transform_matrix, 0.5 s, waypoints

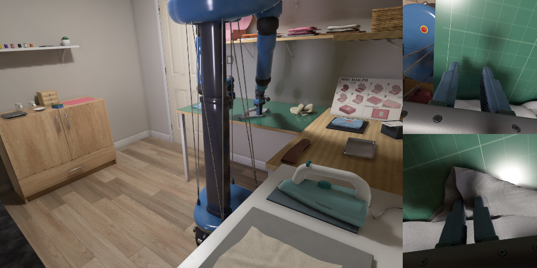R 505 34 815, 0 0 -100, -100 9 0, 16. L 360 221 872, 1 0 -100, 100 0 1, 32. Base. Camera -1204 -838 1380, 70 62 -36, 64 -76 -6
right matrix: -0.088 -0.996 0.000 0.505 -0.996 0.088 0.001 0.034 -0.001 0.000 -1.000 0.815; gripper: 0.016
left matrix: 0.003 1.000 0.005 0.360 1.000 -0.003 -0.002 0.221 -0.002 0.005 -1.000 0.872; gripper: 0.032
base: 0.000 0.000 0.000

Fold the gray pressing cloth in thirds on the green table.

right matrix: -0.088 -0.996 0.001 0.501 -0.996 0.088 0.001 0.034 -0.001 -0.001 -1.000 0.814; gripper: 0.015
